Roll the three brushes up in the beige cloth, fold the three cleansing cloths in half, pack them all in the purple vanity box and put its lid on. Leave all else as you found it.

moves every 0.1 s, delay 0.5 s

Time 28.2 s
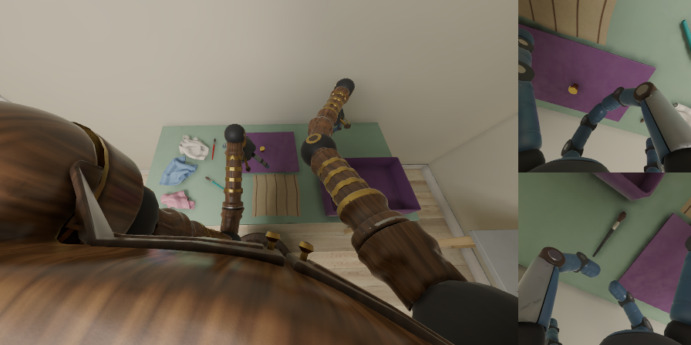C564 R593699416500600500403500524026t500477663i646500657m500523663r354500657e546614324 L482699374507596526454526415000t500508662i632500669m500491662r368500668e470672259 E517563

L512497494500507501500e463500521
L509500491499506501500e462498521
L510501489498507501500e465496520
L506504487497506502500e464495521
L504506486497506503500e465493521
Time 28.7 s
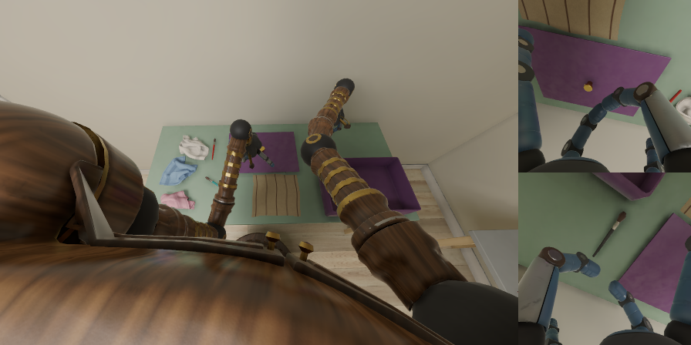C564 R593699416500600500403500524026t500477663i646500657m500523663r354500657e546614324 L490695377510596527445528421000t500508662i632500669m500491662r368500668e454674268 E517563

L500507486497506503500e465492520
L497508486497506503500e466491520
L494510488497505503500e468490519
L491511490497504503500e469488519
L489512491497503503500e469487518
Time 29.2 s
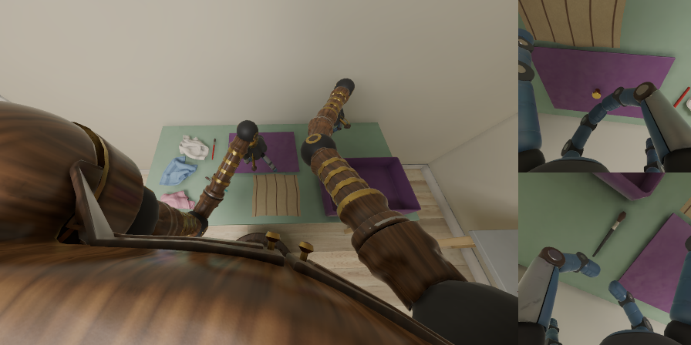C564 R593699416500600500403500524026t500477663i646500657m500523663r354500657e546614324 L495696372509597523435523428000t500508662i632500669m500491662r368500668e436673278 E517563

L487513493497502502500e469486516
L484513496498502501500e469485515
L482513497498501501500e469484513
L480513498e470483511
L479513498498500500500e470482510
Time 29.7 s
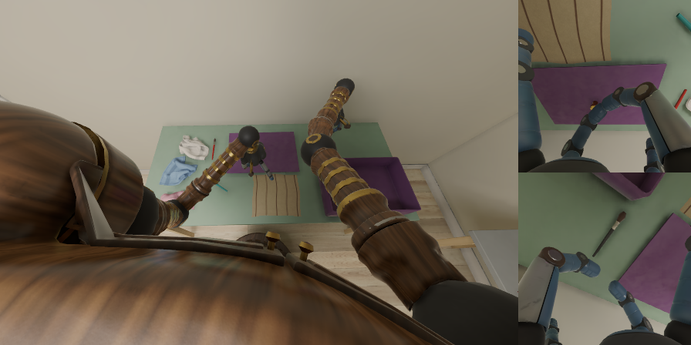C564 R594699416500600500403500524026t500477663i646500657m500523663r354500657e546614324 L492701366504598519427515433000t500508662i632500669m500491662r368500668e417667288 E517563

L477514498498499500500e471481509
L476514499498498500500e472481507
L475513498498498499500e473480505
L475512496497498499500e473480504
L474511496497497499500e475480504
